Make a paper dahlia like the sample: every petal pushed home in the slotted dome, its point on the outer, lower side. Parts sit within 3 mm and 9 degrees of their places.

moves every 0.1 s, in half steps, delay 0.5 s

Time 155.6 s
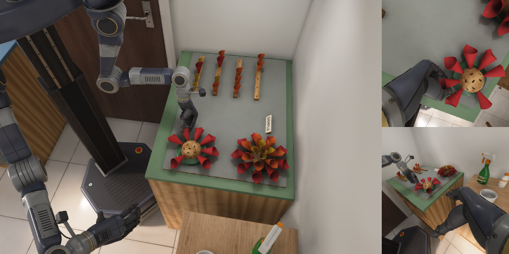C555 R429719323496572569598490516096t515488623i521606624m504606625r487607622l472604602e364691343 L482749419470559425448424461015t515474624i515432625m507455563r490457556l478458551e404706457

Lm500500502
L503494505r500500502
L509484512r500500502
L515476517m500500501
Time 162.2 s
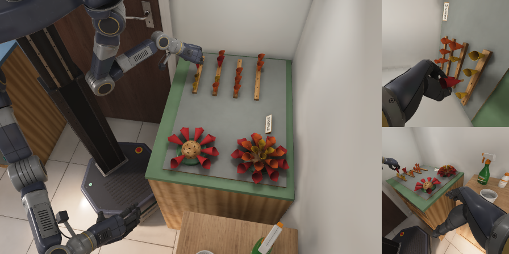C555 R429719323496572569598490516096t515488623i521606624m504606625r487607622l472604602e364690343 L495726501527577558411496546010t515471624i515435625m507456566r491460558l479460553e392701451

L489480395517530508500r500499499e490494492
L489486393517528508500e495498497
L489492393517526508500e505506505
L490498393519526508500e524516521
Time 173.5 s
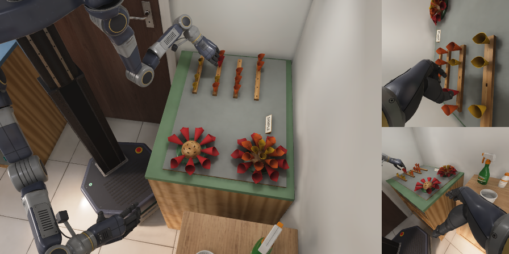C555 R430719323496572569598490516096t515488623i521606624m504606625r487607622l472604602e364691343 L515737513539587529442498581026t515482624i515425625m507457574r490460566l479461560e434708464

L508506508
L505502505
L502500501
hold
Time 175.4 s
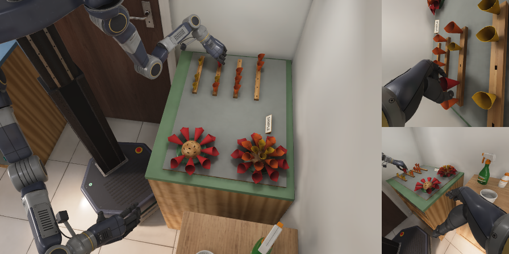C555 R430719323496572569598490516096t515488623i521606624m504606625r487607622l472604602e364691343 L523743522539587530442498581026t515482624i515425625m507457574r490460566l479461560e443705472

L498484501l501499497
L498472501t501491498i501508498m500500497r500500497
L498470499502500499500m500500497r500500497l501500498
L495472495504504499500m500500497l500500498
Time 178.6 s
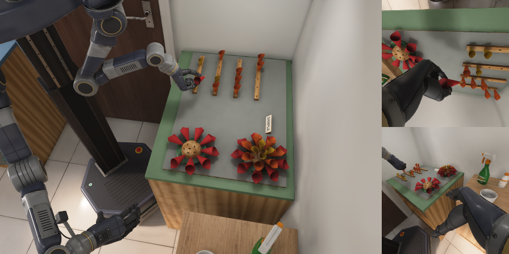C555 R429719323496572569598490516096t515488623i521606624m504606625r487607622l472604602e364691343 L494717459589532532520409536010t515471624i515437625m507455563r490457556l478458551e382695447

L458520426523528508500e471456475
L459522430523530508500e476460479
L459524432521530511500e481466482
L460526436521530511500e486474487
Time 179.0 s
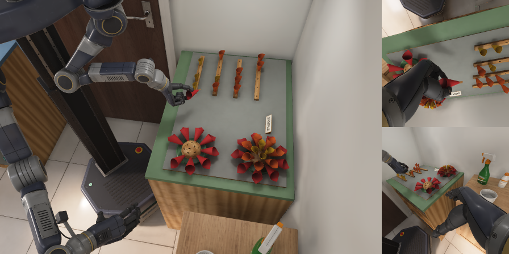C555 R429719323496572569598490516096t515488623i521606624m504606625r487607622l472604602e364691343 L486719443592532522530406515010t515471624i515437625m507455563r490457556l478458551e374688441

L461530438519532509500e489478490
L462530442519532509500e493488496
L463530448519532509500e497492495
L464532451517532510500e497492495
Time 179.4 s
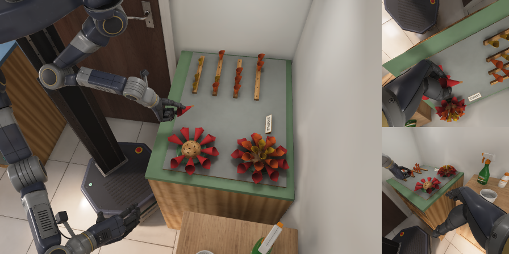C555 R429719323496572569598490516096t515488623i521606624m504606625r487607622l472604602e364691343 L477725426593537507537408490010t515471624i515437625m507455563r490457556l478458551e367678435

L465534455515532510500e499498498
L468536459515530509500e503506503
L471536462512526507500
L475536467508522506500e510524514
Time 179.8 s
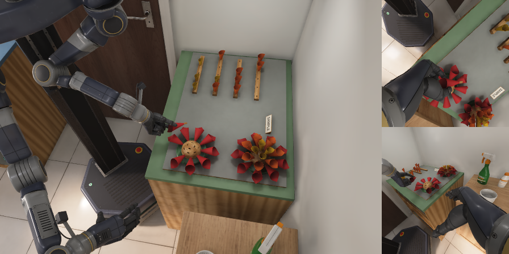C555 R429719323496572570598490516096t515488623i521606624m504606625r487607622l472604602e364691343 L468731411590544491539414466009t515471624i515437625m507455563r490457556l478458551e364673434

L485532475505516503500e516538523
L493528483502510501500e523540523
L503518495e522532515
L511508501e519524508
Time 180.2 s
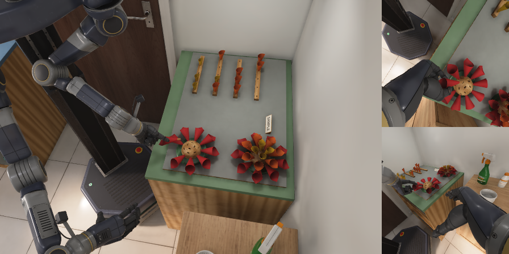C555 R429719323496572570598490516096t515488623i521606624m504606625r487607622l472604602e364690343 L461739400583552477534422448009t515471624i515437625m507455563r490457556l478458551e364672434

L511504503e513514501
L507502504
L505500503
hold
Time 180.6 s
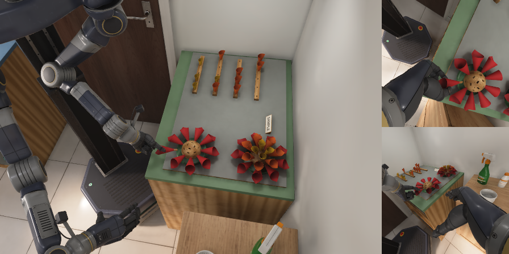C555 R429719323496572569598490516096t515488623i521606624m504606625r487607622l472604602e364691343 L458747394579554471530425441009t515471624i515437625m507455563r490457556l478458551e368680439

hold
hold
hold
hold
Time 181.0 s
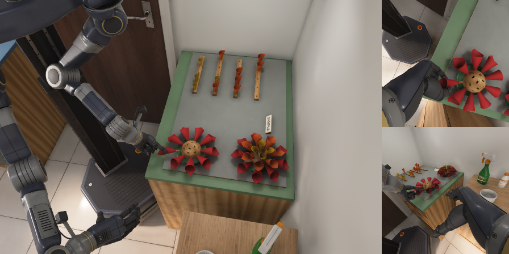C555 R429719323496572569598490516096t515488623i521606624m504606625r487607622l472604602e364690343 L460747395579554471530425442009t515471624i515437625m507455563r490457556l478458551e370682439

hold
L501500504
L502500506
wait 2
L501500502
hold
L503500503
L504502507498500501500
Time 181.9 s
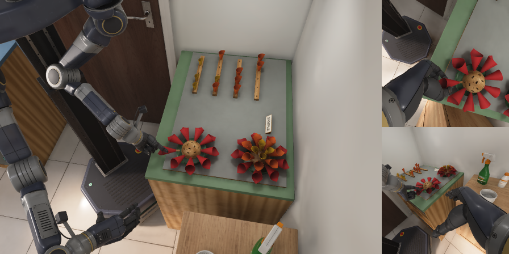C555 R429719323496572570598490516096t515488623i521606624m504606625r487607622l472604602e364690343 L460747395579554471530425442009t515471624i515437625m507455563r490457556l478458551e370682439

L506504507496500501500
L506502507496500501500
L505502505
L505502503
L505502503
hold
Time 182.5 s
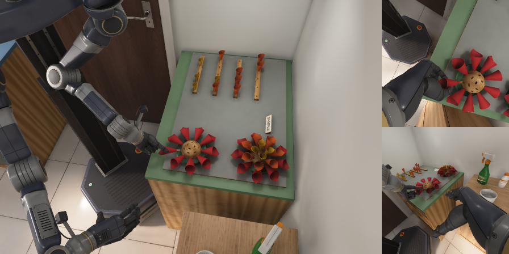C555 R429719323496572570598490516096t515488623i521606624m504606625r487607622l472604602e364690343 L461748395579554470530424442009t515471624i515437625m507455563r490457556l478458551e370683439

L501500504
hold
hold
L501500502
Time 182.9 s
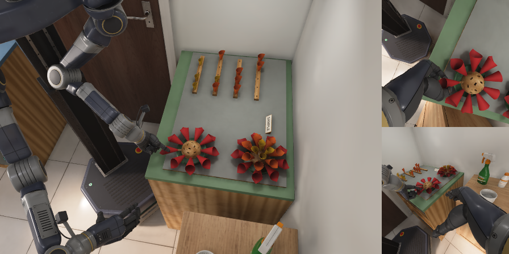C555 R429719323496572569598490516096t515488623i521606624m504606625r487607622l472604602e364690343 L462748396578554470531424443009t515471624i515437625m507455563r490457556l478458551e371683439

hold
hold
L501498502
L502498501
L504500501
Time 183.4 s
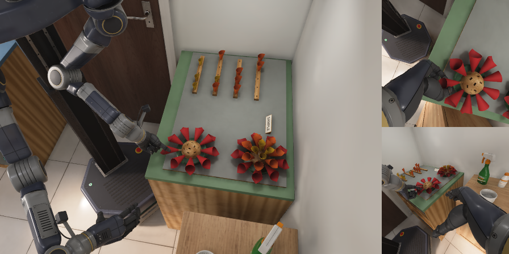C555 R429719323496572570598490516096t515488623i521606624m504606625r487607622l472604602e364690343 L462748396578554469531424443009t515471624i515437625m507455563r490457556l478458551e371684439

L505502503
L507502504
L509502504
L511502503
L509502504498500501500
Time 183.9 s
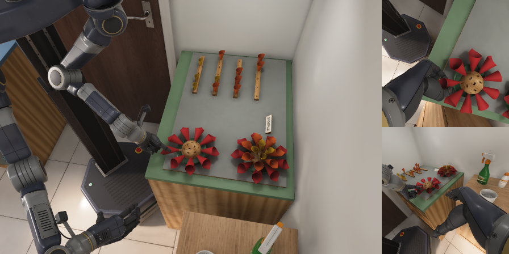C555 R429719323496572570598490516096t515488623i521606624m504606625r487607622l472604602e364690343 L463748396578554470531424443009t515471624i515437625m507455563r490457556l478458551e371684439

L507500502
L505500503
hold
hold
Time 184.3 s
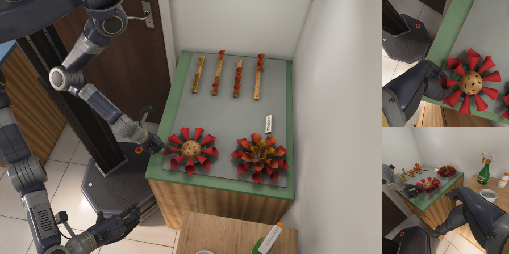C555 R429719323496572570598490516096t515488623i521606624m504606625r487607622l472604602e364690343 L464749396578554470531424443009t515471624i515437625m507455563r490457556l478458551e372684439

hold
Lt501496499i501503499
Lt501500500i500501500
Lt500502500i500499500
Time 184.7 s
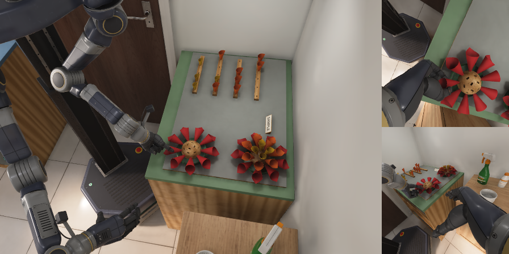C555 R429719323496572570598490516096t515488623i521606624m504606625r487607622l472604602e364690343 L466749396578554469531423444009t515470623i515437625m507455563r490457556l478458551e373685438

Lt500503500i500497500
Lt500504500i500496500
Lt500507500i500492500m500501503r500501502l500501501
Lt500507501i500492501m500501507r500503503l501503503
Lt500506501m500502507r500502506l501502505
Lm499500506r500501504
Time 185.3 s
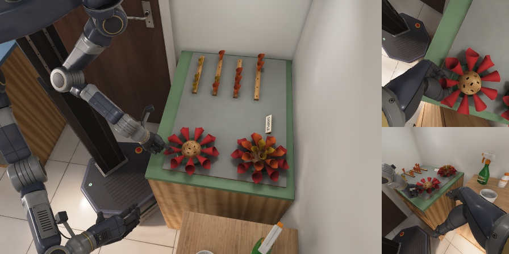C555 R429719323496572570598490516096t515488623i521606624m504606625r487607622l472604602e364690343 L466749396578554469531423444012t515473624i515435625m507455563r490457556l478458551e373685438

Li500499500m499500505r500500503l500500502
Lr500500502l500500502
Lr500500502
Lr500500502e506510509
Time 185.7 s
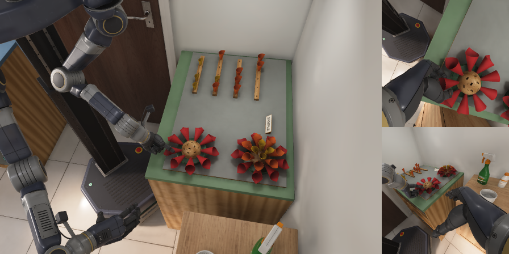C555 R429719323496572570598490516096t515488623i521606624m504606625r487607622l472604602e364690343 L466749396578554469531423444022t515479624i515427625m507456568r490460558l479461553e373685438

Lr500500502l500500502e521530532
Lr500500502e536544550
L501500504r500500502e545548552
Ll501500501e548544549
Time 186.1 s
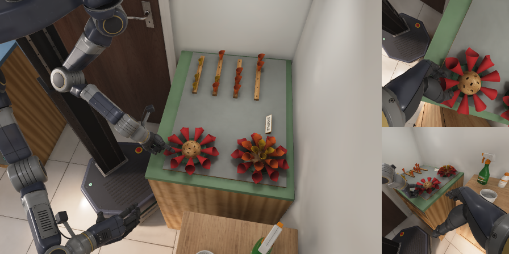C555 R429719323496572570598490516096t515488623i521606624m504606625r487607622l472604602e364690343 L466749396578554469531423444026t515482625i515425626m506457574r490460563l478461557e373685438

Le554540548
L499500502e559536544
Le560534540
L499500504e561530536
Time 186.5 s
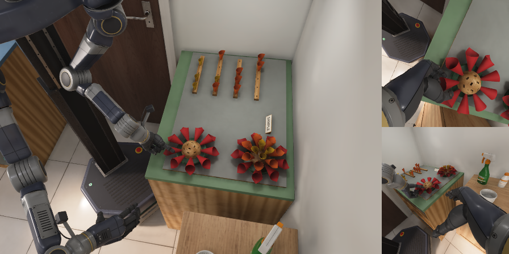C555 R429719323496572570598490516096t515488623i521606624m504606625r487607622l472604602e364690343 L466749396578554469531423444026t515482625i515425626m506457574r490460565l478461559e377691445

Le562524531
L501500504e560520525
Le557516520
Le552512515
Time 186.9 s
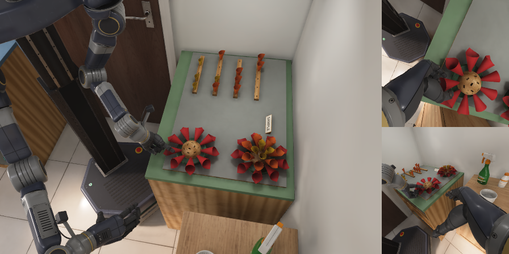C555 R429719323496572569598490516096t515488623i521606624m504606625r487607622l472604602e364690343 L466749396578554469531423444026t515482625i515425626m506457574r490460566l479461559e389700455

Le546508511
L501500504502500499500e539506508
Le533506506
Le528504505
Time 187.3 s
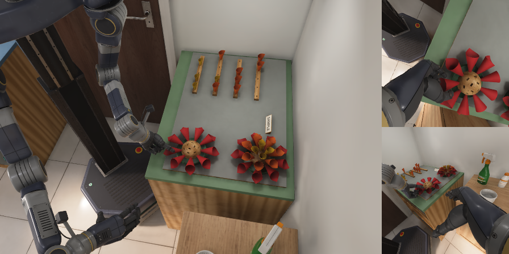C555 R429719323496572569598490516096t515488623i521606624m504606625r487607622l472604602e364691343 L466749396578554469531423444026t515482625i515425626m506457574r490460566l479461559e401705463

Le524502504
Le521502503
hold
Le517502502
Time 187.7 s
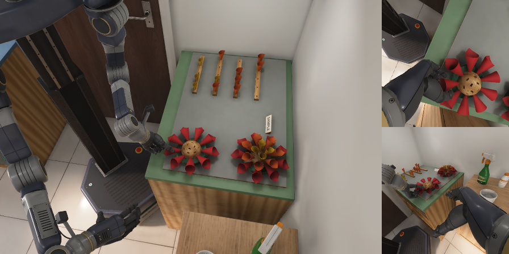C555 R429719323496572569598490516096t515488623i521606624m504606625r487607622l472604602e364691343 L466749396578554469530423443026t515482625i515425626m506457574r490460566l479461559e411707466

hold
Le515500502
L501500504
Le513502501
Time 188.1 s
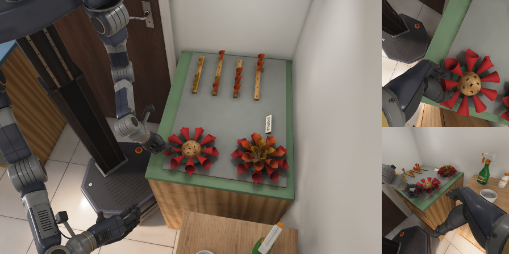C555 R429719323496572569598490516096t515488623i521606624m504606625r487607622l472604602e364691343 L466749396578554469530423443026t515482625i515425626m506457574r490460566l479461559e416707467

hold
Le512500499
hold
Le512500499
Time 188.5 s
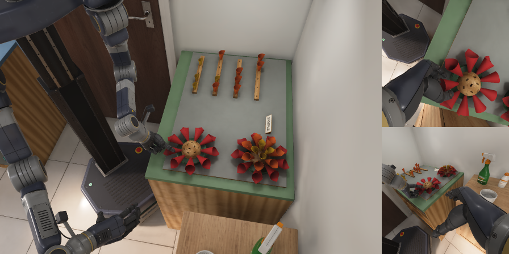C555 R429719323496572569598490516096t515488623i521606624m504606625r487607622l472604602e364690343 L466749396578554469530423443026t515482625i515425626m506457574r490460566l479461559e419707468

hold
L500498500
L498492507e509500504
L491484515
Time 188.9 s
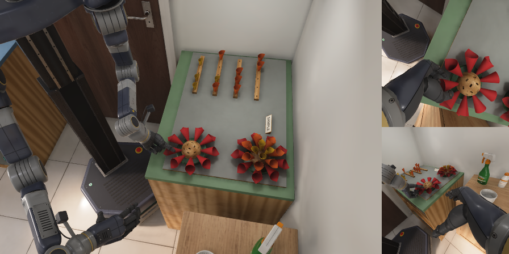C555 R429719323496572569598490516096t515488623i521606624m504606625r487607622l472604602e364691343 L466749396578554469531423443026t515482625i515425626m506457574r490460566l479461559e421708468

L487476520
L484468525
L485464521498498499500
L493460512494494500500
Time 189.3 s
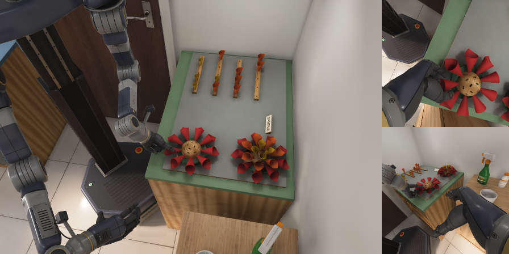C555 R429719323496572569598490516096t515488623i521606624m504606625r487607622l472604602e364691343 L466749396578554469531423444026t515482625i515425626m506457574r490460566l479461559e422708468

L503462510488488503500
L509470512481482505500
L512478515475480507500
L515482519473478507500
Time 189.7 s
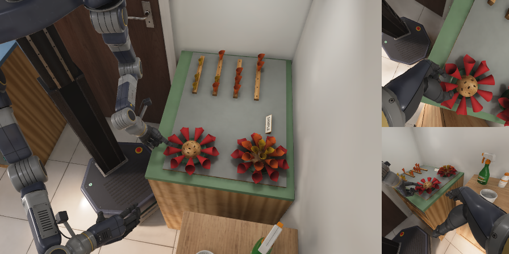C555 R429719323496572569598490516096t515488623i521606624m504606625r487607622l472604602e363691344 L463742401578554469531423444026t515482625i515425626m506457574r490460566l479461559e424707473

L516484523473476507500
L519486526473476507500
L520488530471476508500
L521490534471476508500
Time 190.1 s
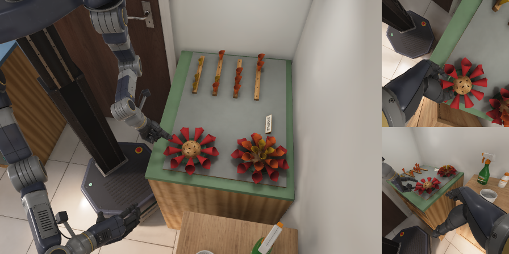C555 R429719323496572570598490516096t515488623i521606624m504606625r487607622l472604602e364691343 L464736403580553471540418459026t515482625i515425626m506457574r490460566l479461559e423706476

L524490537473476509500
L528490542473476509500
L529492546473476509500
L530494550473474509500
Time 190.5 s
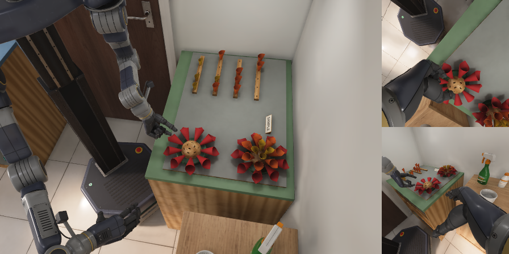C555 R429719323496572569598490516096t515488623i521606624m504606625r487607622l472604602e364691343 L468733408582552475549415482026t515482625i515425626m506457574r490460566l479461559e421704481

L530494552475474509500
L531496556476476510500
L534498557474476511500
L534500559475474509500
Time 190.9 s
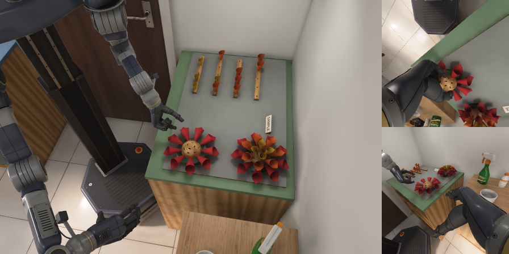C555 R429719323496572570598490516096t515488623i521606624m504606625r487607622l472604602e364691343 L474731417582553479555417510026t515482625i515425626m506457574r490460566l479461559e415700490

L533502562475474509500
L533502564476474510500
L535502563476472510500
L535504561476472510500
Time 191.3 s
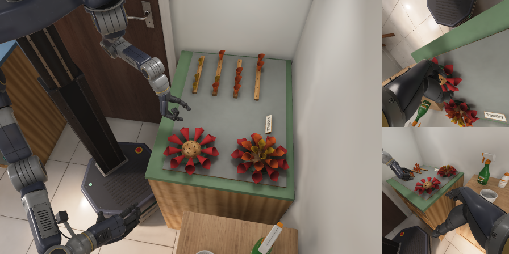C555 R429719323496572569598490516096t515488623i521606624m504606625r487607622l472604602e364691343 L481730428581556485557426536026t515482625i515425626m506457574r490460566l479461559e405695496

L533506562478474510500
L530506560478472510500
L530508558478472510500e504520470
L529510556477472508500
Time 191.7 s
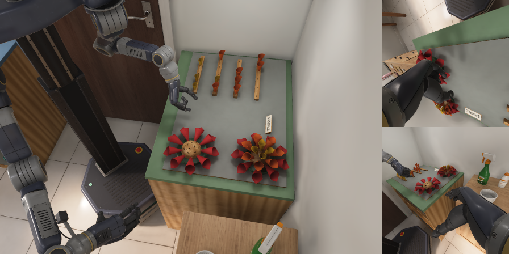C555 R429719323496572569598490516096t515488623i521606624m504606625r487607622l472604602e364691343 L490731444579560491551442563026t515482625i515425626m506457574r490460566l479461559e397692496

L528510553479472508500
L527510549480470509500
L524512545480470509500
L521512542480470509500
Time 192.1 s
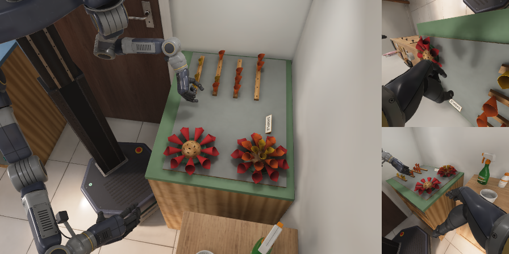C555 R429719323496572569598490516096t515488623i521606624m504606625r487607622l472604602e364690343 L496732456576565496542456580026t515482625i515425626m506457574r490460566l479461559e397694493

L518510539479470508500
L517512535481470507500
L516512529483472507500
L514512523483476507500
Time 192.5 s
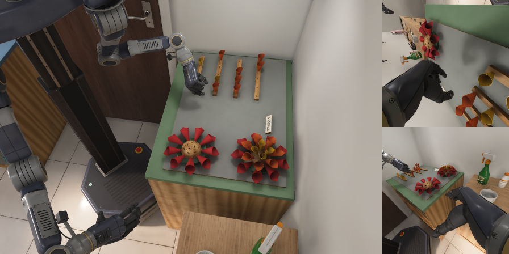C555 R429719323496572569598490516096t515488623i521606624m504606625r487607622l472604602e364690343 L503735467572570501525473593026t515482625i515425626m506457574r490460566l479461559e400698487

L515514519486480504500
L516520514492486502500
L517522510494492502500
L520524507498496501500
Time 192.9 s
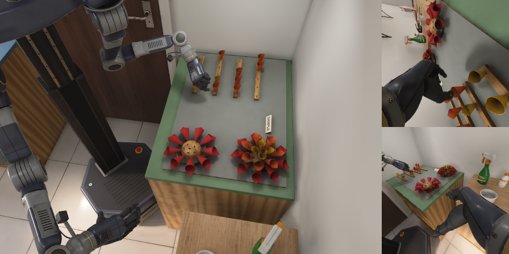C555 R429719323496572569598490516096t515488623i521606624m504606625r487607622l472604602e364690343 L507738476566575505504489599026t515482625i515425626m506457574r490460566l479461559e404701483

L520524505
L513518503
L507510502
L504506501
